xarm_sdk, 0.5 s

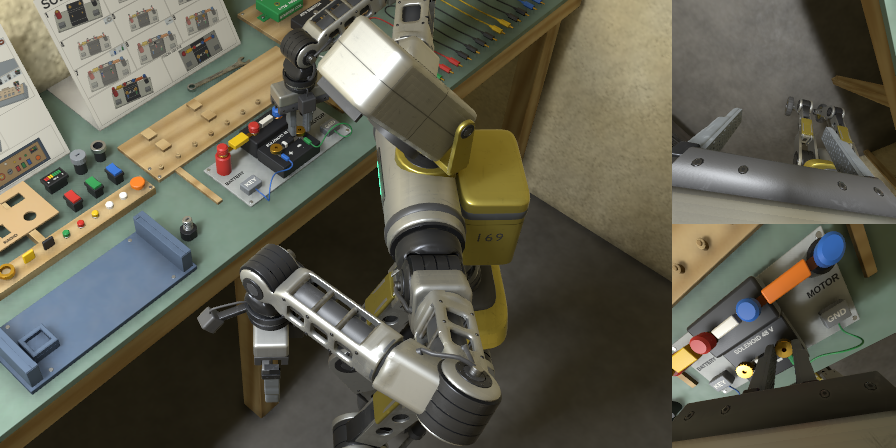R 235 -372 927, 0 0 -100, -91 -41 0, 22. L 293 312 1115, 0 0 -100, 0 -100 0, 110. Base. Camera 278 1031 2279, -6 -64 -76, -100 5 4
right.set_servo_cartesian([235.4, -372.0, 927.0, -180.0, 0.0, -65.9])
right.set_gripper_position(172)
left.set_servo_cartesian([292.8, 311.6, 1114.9, 180.0, 0.0, 0.0])
left.set_gripper_position(850)
base.move(0.0, 0.0, 0.0)

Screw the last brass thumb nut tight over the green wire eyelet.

right.set_servo_cartesian([235.4, -371.7, 931.5, -180.0, 0.0, -6.4])
right.set_gripper_position(288)
left.set_servo_cartesian([292.6, 311.8, 1115.1, 180.0, 0.0, 0.0])
